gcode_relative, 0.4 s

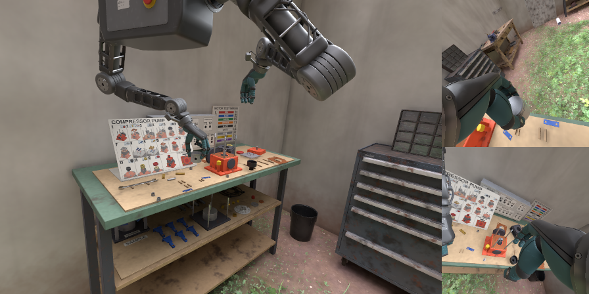R 364 -157 404, -1 0 -100, 65 76 0, 60, tips 15 9 124, 21 84 126, 4 85 125, -12 85 122. L 199 -14 162, -1 1 -100, -32 95 1, 40, tips 15 -19 124, 24 -74 125, 6 -74 125, -10 -43 56. Base. Camera -525 -546 425, 84 48 -24, 51 -86 6

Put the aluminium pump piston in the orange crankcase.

T2 G91 G1 X77.0 Y6.4 Z42.1 A0.1 B0.3 C11.9 S25.4
